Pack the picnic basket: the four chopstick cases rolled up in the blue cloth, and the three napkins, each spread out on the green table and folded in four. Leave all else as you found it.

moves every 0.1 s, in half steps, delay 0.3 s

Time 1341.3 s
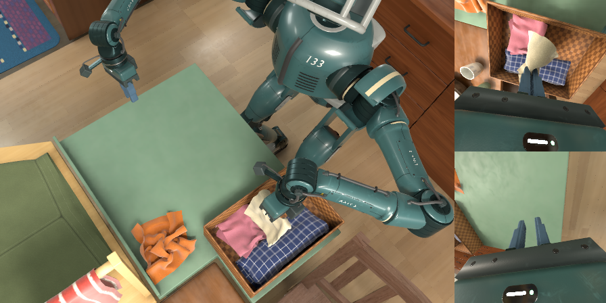C565 R443776421520594473437534570020e460729506 L540761329487599490579516559003e618727321

hold
hold
hold
L500500500500496500500
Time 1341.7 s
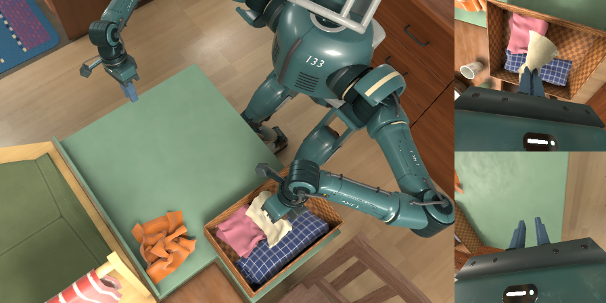C565 R443776421520594473437534570020e460729506 L540762329486598489579517559003e619727321

L500498500503492500500
L498494499504484501500
L498492499504476501500
L500490500504472501500
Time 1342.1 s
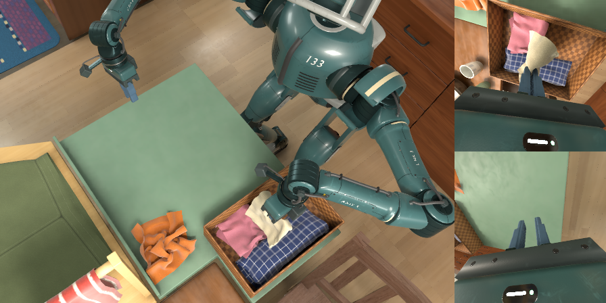C565 R443776421520594473437534570020e460729505 L540762329486598489577517561003e619727321

L500490500506468499500
L498490499506466499500
L498490499504466501500
L500490500506466502500
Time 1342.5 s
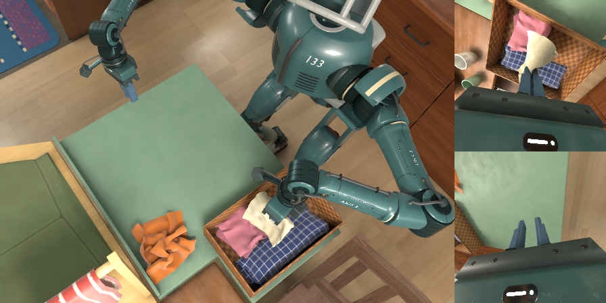C565 R443776421520594473437534570020e460729505 L540760328488599491565515574003e618727321

L500492500507466500500
L498494499504466501500
L498494499504466501500e499490502
L500496500504466501500
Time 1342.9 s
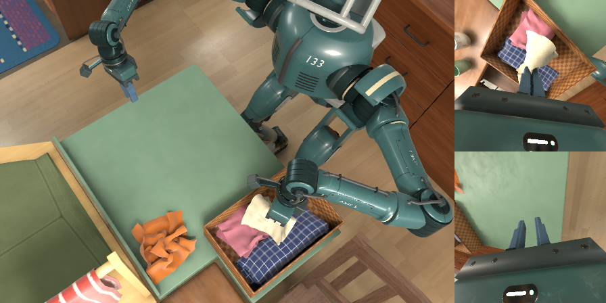C565 R443776421520594473437534570020e460729505 L540758328489599492543512589003e617726321

L500498500503466502500
L498500499503466502500
L498500499503466502500
L500500500503466502500
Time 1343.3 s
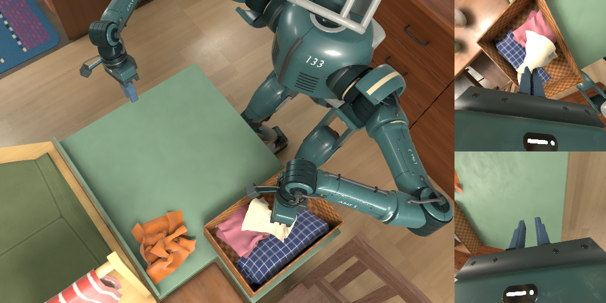C565 R443776421520594473437534570020e460729505 L540757328490599493519509598003e616724321

L500500500503466502500
L500500500503466502500
L497500500503466502500
L497500500503466502500
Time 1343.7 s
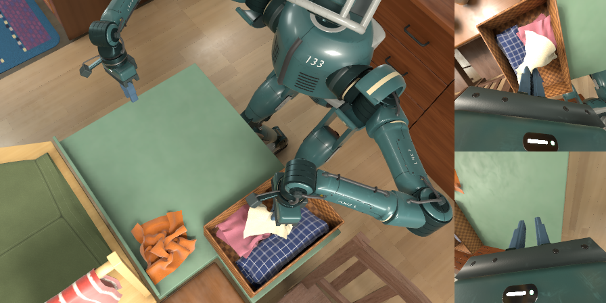C565 R443776421520594473437534570020e460729505 L540757328490599493493507600003e616724321

L497500500503466502500
L499500502503466502500
L499500502503468502500
L497500500503470502500e502492501
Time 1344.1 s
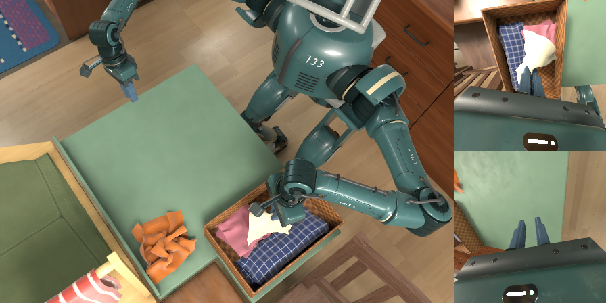C565 R443776421520594473437534570020e460729505 L539757328490599492467504594003e615724321

L497500500503474502500
L500500500502482501500
L500500500502490501500
L500500500500494500500
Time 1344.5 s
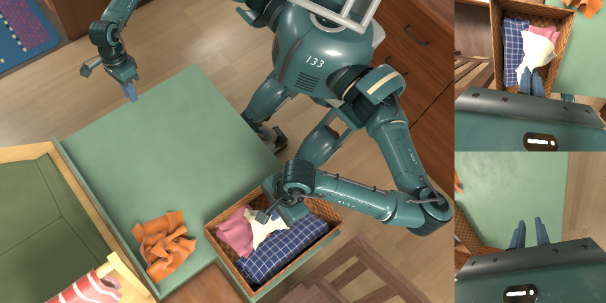C565 R443776421520594473437534570020e460729505 L539757328490599493446501584003e615724321

hold
hold
hold
hold
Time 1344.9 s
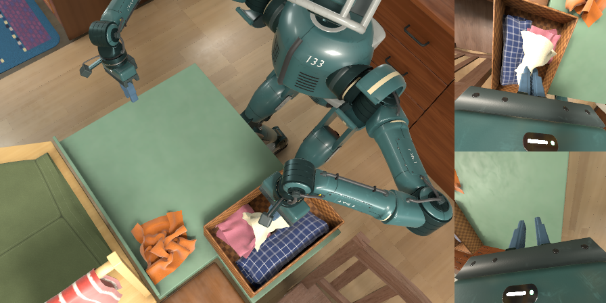C565 R443776421520594473437534570020e460729505 L539757328490599492439500580003e615723321

L500500500500496500500
L500500500502492501500
L500500500502484501500
L498500499503476502500
L498500499503470502500
